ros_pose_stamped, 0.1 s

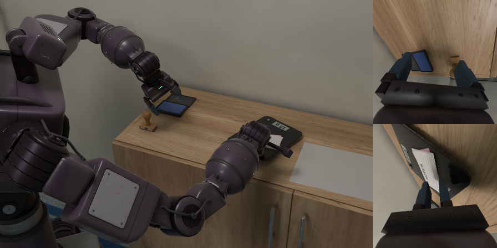R 796 26 52, 40 63 -67, -48 -48 -73, 20. L 559 274 120, 34 8 -94, -91 -23 -35, 94. Camera 232 -1045 940, 24 79 -56, 95 -32 -5
right_pose: {position: {x: 0.7959, y: 0.0258, z: 0.0516}, orientation: {x: -0.856, y: 0.320, z: -0.083, w: 0.398}}
right_gripper: {position: 0.0200}
left_pose: {position: {x: 0.5588, y: 0.2738, z: 0.1199}, orientation: {x: -0.778, y: 0.603, z: -0.111, w: 0.137}}
left_gripper: {position: 0.0940}

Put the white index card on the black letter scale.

right_pose: {position: {x: 0.7763, y: 0.0059, z: 0.0826}, orientation: {x: -0.856, y: 0.320, z: -0.083, w: 0.398}}
right_gripper: {position: 0.0600}
left_pose: {position: {x: 0.5587, y: 0.2738, z: 0.1200}, orientation: {x: -0.778, y: 0.603, z: -0.111, w: 0.138}}
